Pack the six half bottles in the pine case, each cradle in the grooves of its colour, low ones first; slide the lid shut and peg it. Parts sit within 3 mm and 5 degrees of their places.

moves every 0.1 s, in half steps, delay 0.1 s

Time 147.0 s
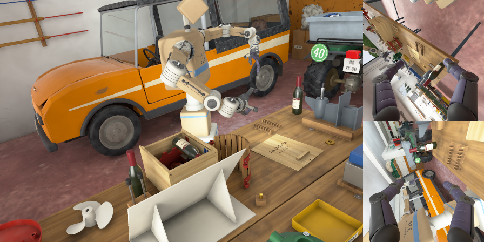C525 R574623543558525577465594495086t500448646i500551647e483569514 L615623693480561424554572544086t500552646i500449647e579564771

R562478596472460508500 L512514504491456547500
R552474595463456508500 L513516506489458548500
R531474584454458509500 L515520510490458550500
R514474566450462509500 L515522510490460550500
R498474550446466507500 L513522511489460551500
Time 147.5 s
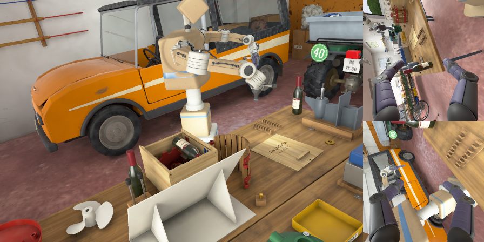C525 R587618567525554580470583453086t500448646i500551647e510562515 L620628694488547412496588547086t500552646i500449647e575573774

R488474538442470504500 L515526510487460552500
R477476521438474502500 L516528511489462551500
R470480504439478499500e534420541 L518530510489464551500
R463482480440482494500 L517532509488464554500
R460486464446488492500 L517534509488464554500
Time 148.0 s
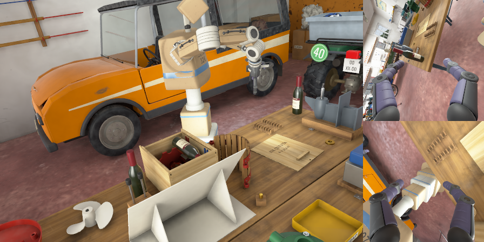C525 R582613572508590543486544411086t500448646i500551647e523541524 L626636697501533406440576526086t500552646i500449647e571584774

R463490454461492493500 L516538507486464555500
R473496455476496496500 L517540506485464553500
R485500472 L518542503486466555500
R495500491 L519542500488468554500
R497498499 L519544496487468552500e494536478
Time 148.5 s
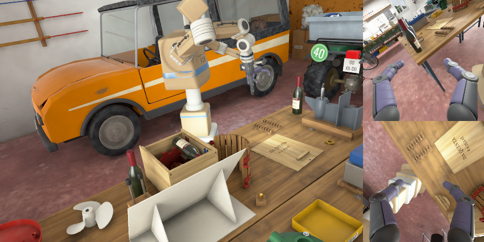C525 R576612562511598519492520402086t500448646i500551647e519534525 L632647699516525405407535493086t500552646i500449647e568596771

L519544489488470549500e498536473
L517534478491478536500
L514526473494486522500
L508512481497492511500
hold
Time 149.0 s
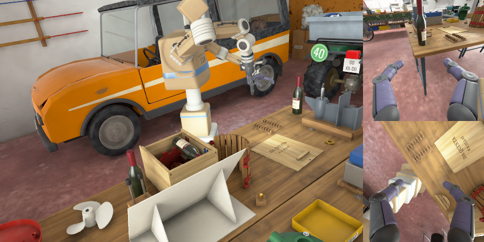C525 R576612562511598519492520402086t500448646i500551647e519534525 L637658694527524407404500472086t500552646i500449647e568605764

L497496499500500500500
hold
hold
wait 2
R497498499 L496496498
R496498498
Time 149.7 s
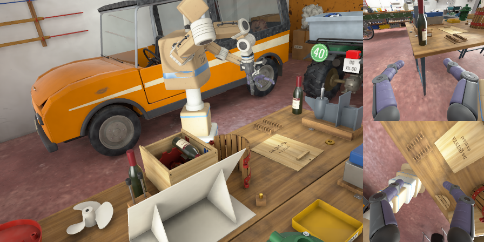C525 R576612562511598519492520402086t500448646i500551647e519534525 L637658694528524407404500472086t500552646i500449647e568605763

L497496499
hold
hold
B502499496
B510495486
B520490471
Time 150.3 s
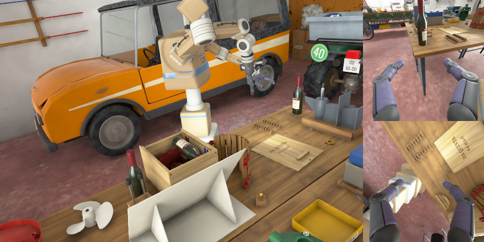C525 R575612561511598519492520402086t500448646i500551647e518534525 L638658693527524407404500472086t500552646i500449647e569606763

R503502493500500500500 B528485458
B533482450
B535481448
B534482450
B529484456
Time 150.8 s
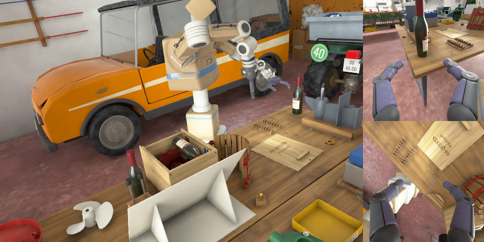C525 R573613539514598517477520405086t500448646i500551647e511534513 L654658660512524404401499487086t500552646i500449647e597606740

B521489468
B512494483
hold
hold
hold
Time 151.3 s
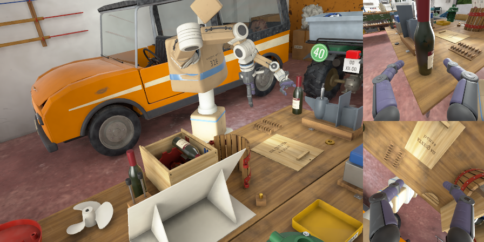C525 R568612525516598516467520408086t500448646i500551647e504534505 L662658637503524403400500497086t500552646i500449647e612605723

hold
hold
hold
hold
hold
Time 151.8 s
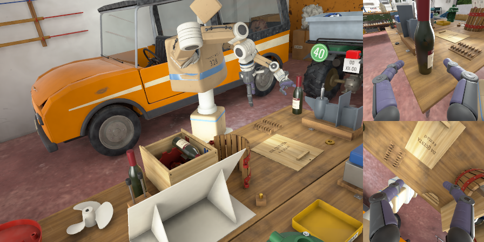C525 R569612525515598515467520408086t500448646i500551647e504534505 L662658638503524403400500497086t500552646i500449647e613606723

hold
L498498497t500497500i500501500
L495500480t500493500i500505500
L492504463
L492506456t500496500i500505500
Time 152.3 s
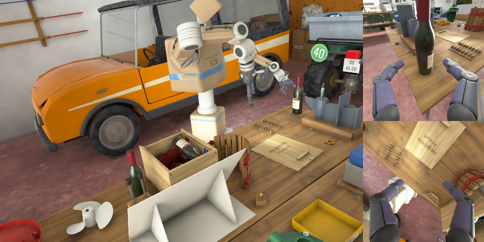C525 R569612525515598515467520408086t500448646i500551647e504534505 L662658636503524403400500497082t500549646i500450646e613606722

L495506456t500499500i500503500
L496506458
L497506460i500507500
L499506463t500489499i500522497
L499504468t500497500i500507500
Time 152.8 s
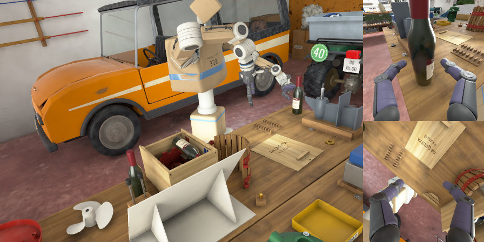C525 R569612525515598515467520408086t500448646i500551647e504534505 L661661624503524403400500497073t500546646i500456646e614609713

L499500482t500501500i500494500
L494500494502500499500i500488501
L496498500t500504500i500489500
Lt500493500i500507500
Lt500488500i500512500
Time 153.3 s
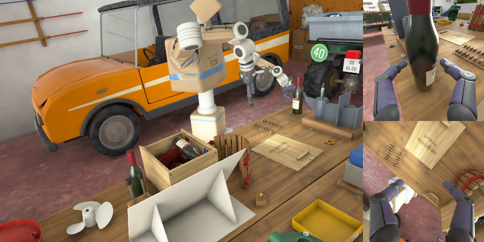C525 R569612525516598515467520408086t500448646i500551647e504534505 L661662620503524403400500497072t500544646i500456646e614610709

Lt500488500
Lt500488500i500512500
Lt500495499i500510499
Lt500482495i500529492
Lt500469488i500546480
